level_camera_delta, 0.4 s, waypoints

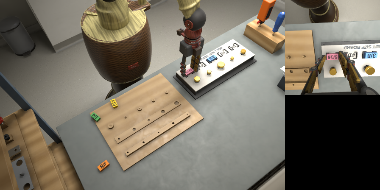R 139 819 713, -1 100 0, 84 1 54, 52. Base. Camera 891, -8 81 58, 100 9 0

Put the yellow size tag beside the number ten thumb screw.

R497489499500500499481 B500500500
